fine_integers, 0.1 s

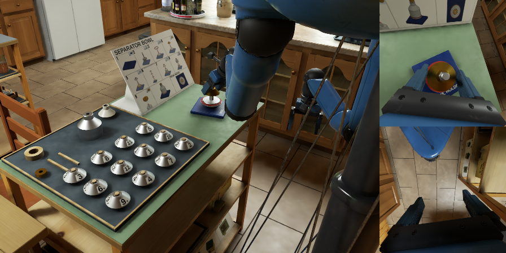R 360 -302 879, -2 1 -100, 75 66 -1, 94. L 667 -33 980, 56 9 -83, 16 -99 0, 69. Base. Camera -429 647 1579, 75 -40 -53, -45 -89 2
36015,-30226,87859,-12812,-28448,20,9400,66687,-3312,98024,-29521,-2314,-9078,6937,0,0,0

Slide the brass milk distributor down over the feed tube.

36015,-30223,87855,-12811,-28447,23,9400,66606,-3289,95930,-29530,-2304,-9085,6051,-1,-8,2
